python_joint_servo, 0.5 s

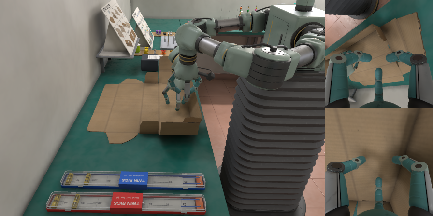R joints 81 11 -100 83 -125 92 72, 509 -4 829, 1 0 -100, -91 42 -1, 69, tips 0 -43 145, 37 21 145, -37 21 145. L joints 92 47 -87 103 -113 102 115, 492 209 989, -1 -19 -98, -2 98 -19, 37, tips 0 26 132, 23 -13 133, -23 -13 132. Torso joints 368. Base. Camera 582 1081 1436, -1 -86 -50, -100 -1 2
right.servo_j([1.419, 0.189, -1.748, 1.453, -2.188, 1.609, 1.250])
right.gripper.move(0.069)
right.move_thumb(0.000, -0.043, 0.145)
right.move_index(0.037, 0.021, 0.145)
right.move_middle(-0.037, 0.021, 0.145)
left.servo_j([1.608, 0.829, -1.525, 1.798, -1.968, 1.788, 2.005])
left.gripper.move(0.037)
left.move_thumb(0.000, 0.026, 0.132)
left.move_index(0.023, -0.013, 0.133)
left.move_middle(-0.023, -0.013, 0.132)
torso.move(0.368)
base.move(0.000, 0.000, 0.000)

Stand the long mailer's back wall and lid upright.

right.servo_j([1.445, 0.323, -1.831, 1.760, -2.216, 1.554, 1.021])
right.gripper.move(0.070)
right.move_middle(-0.037, 0.021, 0.146)
left.servo_j([1.604, 0.870, -1.507, 1.842, -1.931, 1.800, 2.007])
left.gripper.move(0.036)
left.move_thumb(0.000, 0.026, 0.133)
